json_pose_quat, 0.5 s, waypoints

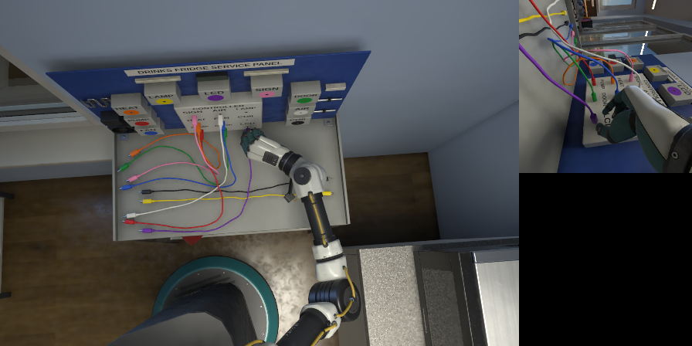R 545 -368 106, 83 4 -56, 23 89 41, 9, tips 16 30 124, 15 65 126, 6 43 74, -10 40 66, -22 39 60. Base. Camera 236 -290 1270, 17 -6 -98, -32 -95 0
{"arm": {"position": [0.545, -0.368, 0.106], "rotation": [0.449, 0.201, 0.861, 0.130], "gripper": 0.009, "thumb": [0.016, 0.030, 0.124], "index": [0.015, 0.065, 0.126], "middle": [0.006, 0.043, 0.074], "ring": [-0.010, 0.040, 0.066], "little": [-0.022, 0.039, 0.060]}, "base": [0.000, 0.000, 0.000]}

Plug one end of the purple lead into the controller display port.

{"arm": {"position": [0.556, -0.360, 0.085], "rotation": [0.448, 0.201, 0.861, 0.130], "index": [0.014, 0.065, 0.125], "little": [-0.021, 0.039, 0.060]}}
